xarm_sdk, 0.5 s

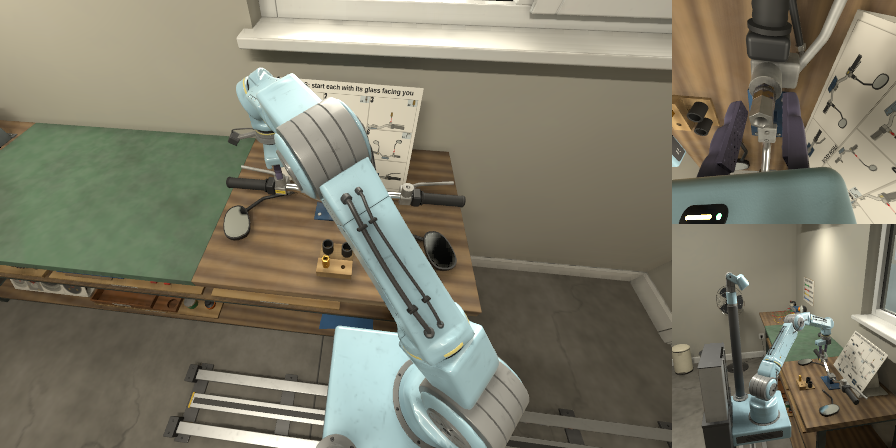R 541 415 152, 0 0 -100, 94 33 0, 35. Base. Camera 12 193 647, 58 7 -81, 12 -99 0
arm.set_servo_cartesian([541.0, 415.1, 152.5, 179.9, 0.0, 109.4])
arm.set_gripper_position(409)
base.move(0.0, 0.0, 0.0)

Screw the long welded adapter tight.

arm.set_servo_cartesian([526.0, 426.5, 152.2, 179.8, 0.0, 175.3])
base.move(0.0, 0.1, 0.0)
